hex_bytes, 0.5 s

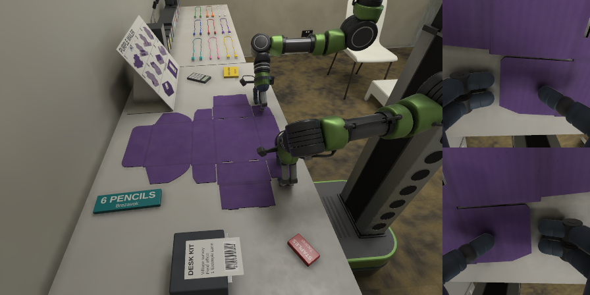R 141 570 846, 0 100 -8, -6 8 99, 45, tips 0 -32 129, 12 30 130, -12 30 130. L 164 570 491, -1 100 9, -6 -9 99, 45, tips 0 32 129, 12 -30 130, -12 -31 130. Base. Camera 571, -2 68 73, 100 3 0

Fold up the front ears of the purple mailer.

7F57267E48008008009F18008008008008008008008008007F98C37E38008008009ED8008177FB8007FB8138007FB812800800800
